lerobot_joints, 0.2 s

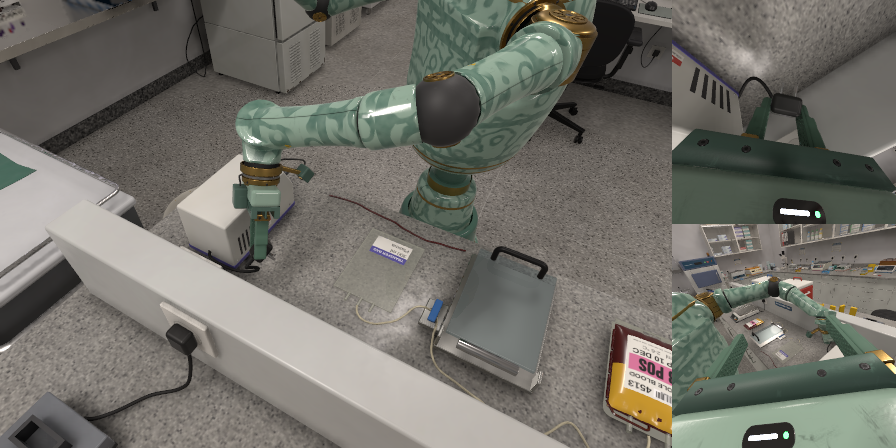R joints 62 32 -22 105 -84 87 -62, 423 -78 456, -11 99 -11, 99 12 9, 110. L joints 99 33 -115 78 -136 94 24, 585 312 113, 20 41 -89, -8 91 40, 35. Torso joints 407. Camera 592 809 685, -20 -66 -73, -96 27 2
{"right_j1.pos": 61.7, "right_j2.pos": 31.8, "right_j3.pos": -21.7, "right_j4.pos": 104.8, "right_j5.pos": -84.4, "right_j6.pos": 86.6, "right_j7.pos": -62.5, "right_grip.pos": 100, "left_j1.pos": 98.7, "left_j2.pos": 32.7, "left_j3.pos": -114.9, "left_j4.pos": 77.7, "left_j5.pos": -135.9, "left_j6.pos": 93.9, "left_j7.pos": 24.2, "left_grip.pos": 32, "t1.pos": 406.8}

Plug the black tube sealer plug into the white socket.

{"right_j1.pos": 61.7, "right_j2.pos": 31.8, "right_j3.pos": -21.7, "right_j4.pos": 104.9, "right_j5.pos": -84.4, "right_j6.pos": 86.6, "right_j7.pos": -62.5, "right_grip.pos": 100, "left_j1.pos": 100.8, "left_j2.pos": 31.3, "left_j3.pos": -117.8, "left_j4.pos": 76.8, "left_j5.pos": -133.8, "left_j6.pos": 90.4, "left_j7.pos": 5.5, "left_grip.pos": 23, "t1.pos": 406.8}
